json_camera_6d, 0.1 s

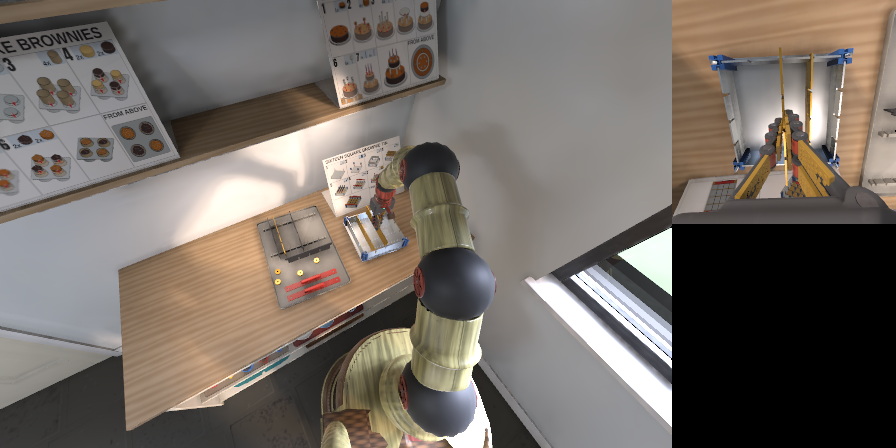R 189 0 1143, 0 56 83, -93 30 -20, 2. Base. Camera 1866, 0 -56 -83
{"arm": {"position": [0.189, 0.000, 1.143], "rotation": [0.359, 0.770, -0.528, -0.933, 0.298, -0.200], "gripper": 0.002}, "base": [0.000, 0.000, 0.000]}

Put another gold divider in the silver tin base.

{"arm": {"position": [0.189, 0.003, 1.147], "rotation": [0.359, 0.771, -0.526, -0.933, 0.299, -0.200], "gripper": 0.000}, "base": [0.000, 0.000, 0.000]}
